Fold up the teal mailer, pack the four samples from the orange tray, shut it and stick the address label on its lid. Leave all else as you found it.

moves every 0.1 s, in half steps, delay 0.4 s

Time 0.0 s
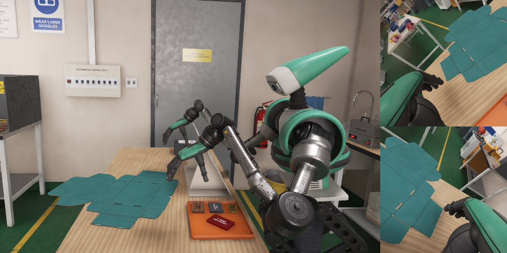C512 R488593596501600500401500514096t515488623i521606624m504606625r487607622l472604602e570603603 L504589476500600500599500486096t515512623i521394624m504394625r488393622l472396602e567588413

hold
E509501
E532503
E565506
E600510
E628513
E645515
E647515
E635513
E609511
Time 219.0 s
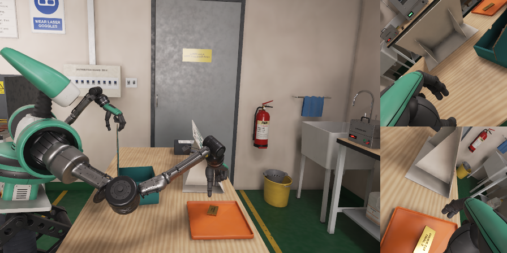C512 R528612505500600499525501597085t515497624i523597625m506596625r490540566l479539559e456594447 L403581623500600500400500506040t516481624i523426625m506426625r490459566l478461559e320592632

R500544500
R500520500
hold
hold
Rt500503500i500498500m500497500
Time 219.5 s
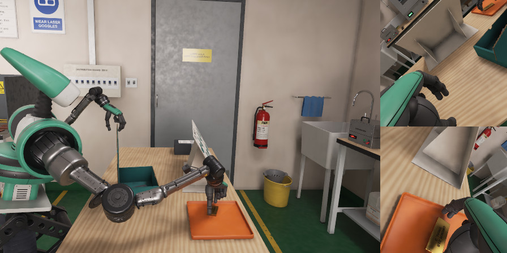C512 R528631504500600499524501597085t515497624i523597625m506596625r490540566l479539559e452600447 L403581623500600500400500506040t516481624i523426625m506426625r490459566l478461559e320592632

Rt500509500i500492500m500491500
Rt500512500i500488500m500488500
Rt500503500i500499500m500497500
Rt500509500i500497500m500495500r500500499l500500499
Rt501513500i500495500m500494500r500500497l501500497
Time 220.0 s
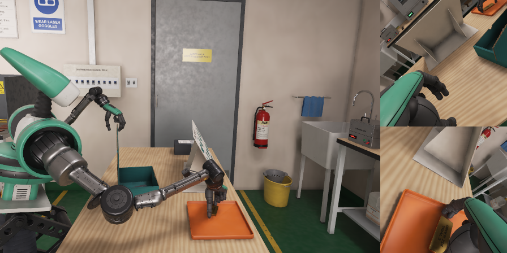C512 R528633505501600500524500597082t515499624i523595625m506596625r490540566l479539559e452601446 L403581623500600500400500506040t516481624i523426625m506426625r490459566l478461559e320592631

Rt501515500
Rt501515499i500492500m500491499r500500497
Rr500500497l501501498
R500502500i500492500l501501498
R500498500m500491500r500500497l500500498
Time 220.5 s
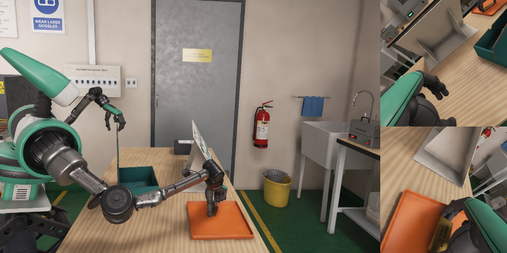C512 R528633504500600500524500597066t515507624i524589625m506589625r490540564l479539557e452601446 L403581623500600500400500506040t516481624i523426625m506426625r490459566l478461559e320592632

R500496500r500500497l500500498
R500490497
R500486497t500515499r500501497l500501498
R500480500
R499474502
R500468500
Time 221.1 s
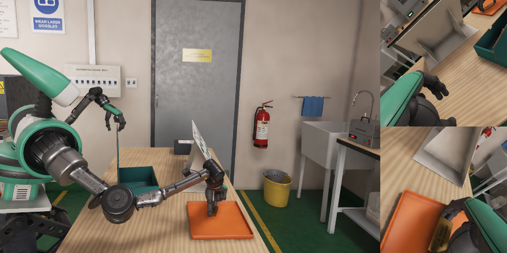C512 R528633505500600499524501597065t515508624i524588625m506588625r490540559l479540553e452601447 L403581623500600500400500506040t516481624i523426625m506426625r490459566l478461559e320592632

R500460500i499493500r499501499l500501499
R498458499
R498472499
Rr500502499
R500498500
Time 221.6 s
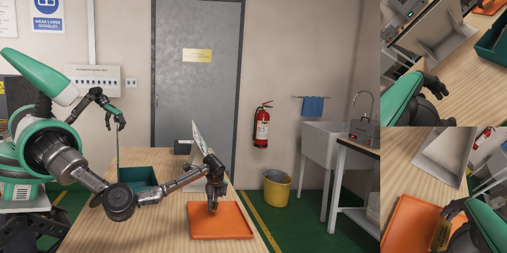C512 R529627504500600499524501597065t515508624i524588625m506588625r491541557l479540552e453599447 L403581623500600500400500506040t516481624i523426625m506426625r490459566l478461559e320592632

hold
hold
R489468502
R480436503
R469418505501498498500
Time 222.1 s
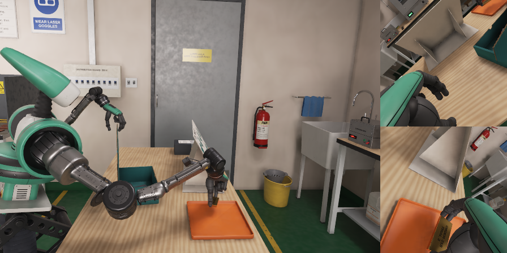C512 R529623504500600499524501597065t515508624i524588625m506588625r490543556l478541551e454598447 L403581623500600500400500506040t516481624i523426625m506426625r490459566l478461559e320592632

R457426506500492500500
R439446510500482500500
R422464513499472502500e490496476
R411482515499464502500
R407490517499462502500
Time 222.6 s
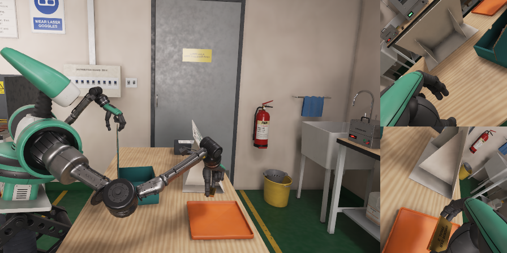C512 R524612505500600499523501597065t515508624i524588625m506588625r490543556l478541551e454595446 L403581623500600500400500506040t516481624i523426625m506426625r490459566l478461559e320592632

R406496522502462501500
R405498526502462501500
R404498532500464503500
R402498538499466502500
R403498547499468502500
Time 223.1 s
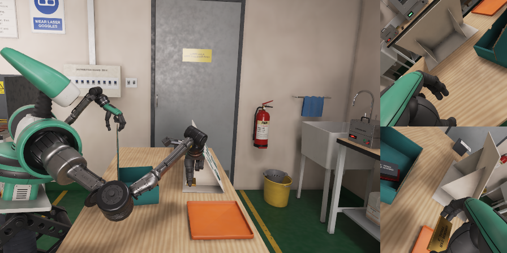C512 R504605509501600498497502600065t515508624i524588625m506588625r490543556l478541551e452595440 L403581623500600499400500506040t516481624i523426625m506426625r490459566l478461559e320592632

R404500552500470503500
R407500559502474501500
R409502563502476501500
R411502564502478501500
R414508562502478501500
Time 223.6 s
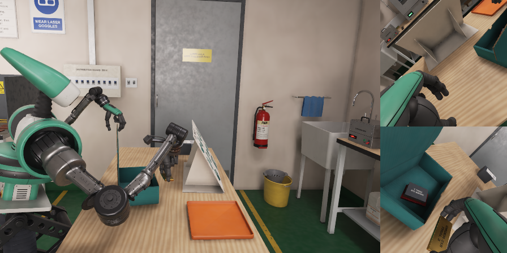C512 R480605519501600498468502595065t515508624i524588625m506588625r490543556l478541551e450598440 L403581623500600500400500506040t516481624i523426625m506426625r490459566l478461559e320592632

R425530554500480500500
R440554543500484500500
R465580525502492501500
R486588510
R498574499
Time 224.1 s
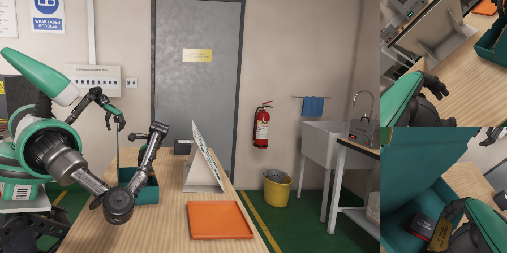C512 R458606534501600499450501586065t515508624i524588625m506588625r490543556l478541551e452603449 L403581623500600500400500506040t516481624i523426625m506426625r490459566l478461559e320592632

R501548498
R500522500
hold
hold
hold
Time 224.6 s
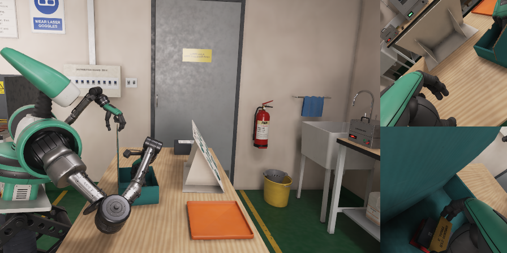C512 R452625539501600499445501584065t515508624i524588625m506588625r490543556l478541551e447610449 L403581623500600500400500506040t516481624i523426625m506426625r490459566l478461559e320592632

R500498500
hold
hold
R500500500
R500498500
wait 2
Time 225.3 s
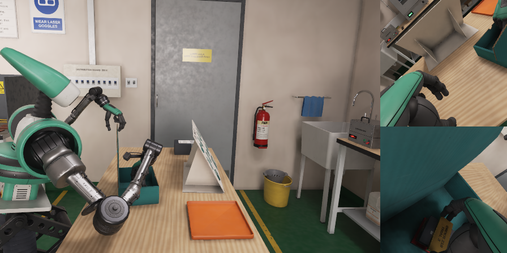C512 R452626539501600500445501584065t515507624i523587625m506587625r490543556l478541551e446611448 L403581623500600500400500506040t516481624i523426625m506426625r490459566l478461559e320592632

hold
R500500500t500511500i500495500m500494499
Rt500503500i500499500m500498500
Rt500499500i500501500m500501500
Rt500499500i500502500m500502500
Rt500498500i500502500m500502500
Rt500498500i500503500m500503500
Rt500494500i500506500m500506500r500499502l500499501
Rt500493500i500506500m500506500r500498504l500499503
Rr500496505l500499503
Rr500498506l501499506
R498490499r500500504l500500504
R498454499r500500503l500500503
R501418498500502500500r500500502l500500502
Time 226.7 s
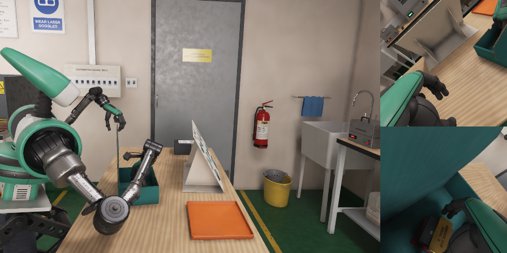C512 R452626539501600499445501584081t515499624i524595625m506595625r490542558l478540553e446611448 L403581623500600500400500506040t516481624i523426625m506426625r490459566l478461559e320592632

R505396496500508500500r500500502
R509398491500516500500r500500502
R514414488500526500500l501500501
R519434484500534500500
R520454482499538502500l500499501
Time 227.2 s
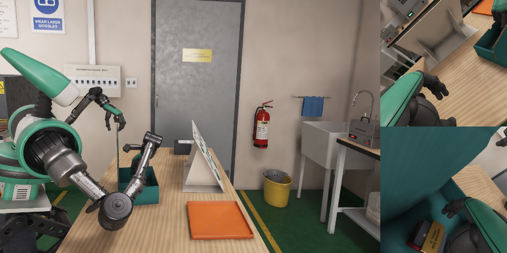C512 R452615539501600500446501584084t515497624i524596625m506596625r490540564l478540558e449609450 L403581623500600500400500506040t516481624i523426625m506426625r490459566l478461559e320592632

R520464482499538502500
R520468482500538500500
R520470482500538500500
R520470482500538500500
R520470482500538500500
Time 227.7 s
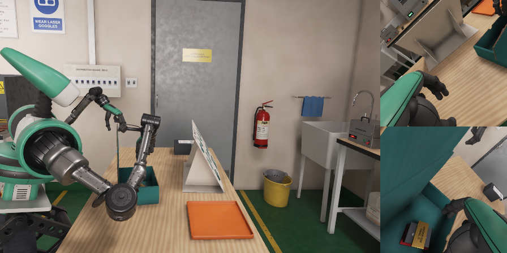C512 R456598535500600499470501595084t515497624i524596625m506596625r490540566l479539560e453601451 L403581623500600500400500506040t516481624i523426625m506426625r490459566l478461559e320592632

R520470482500538500500
R520470482500538500500
R520470482500538500500
R522468483498538499500
R520470482498538499500
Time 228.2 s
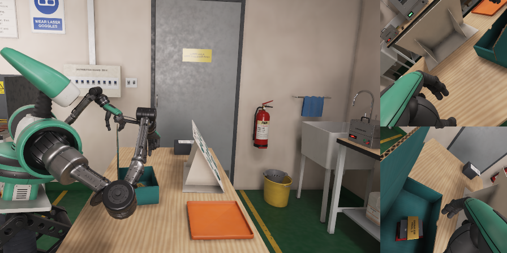C512 R461590531500600499503501600084t515497624i524596625m506596625r490540566l478539560e454597446 L403581623500600499400500506040t516481624i523426625m506426625r490459566l478461559e320592632

R520470482500538500500e505468486
R520470482500538500500e503460478
R520470482500538500500e504460483
R520468482500538500500e504460488
R518472486500534500500e503464490
